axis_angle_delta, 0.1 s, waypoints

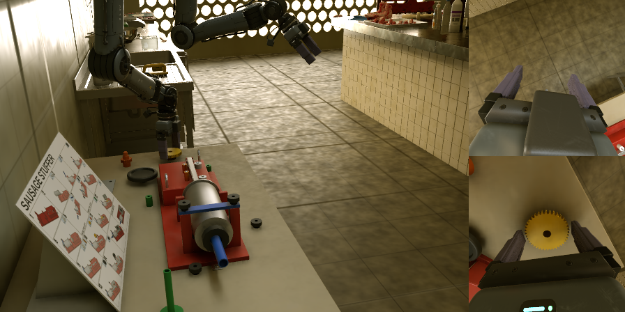R -10 56 31, 0 0 -100, 0 100 0, 93. L 466 275 347, 64 6 -77, -3 -99 -10, 94. Base. Camera 750 -1401 643, -31 88 -37, 95 32 -4

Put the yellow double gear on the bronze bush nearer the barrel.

right position: 0.1 0.0 0.1; rotation: 0.13 -0.09 0.99 0.5; gripper: 6.7
left position: 0.0 0.0 0.0; rotation: 0.20 0.75 0.63 0.7
base: 0.0 0.0 0.0
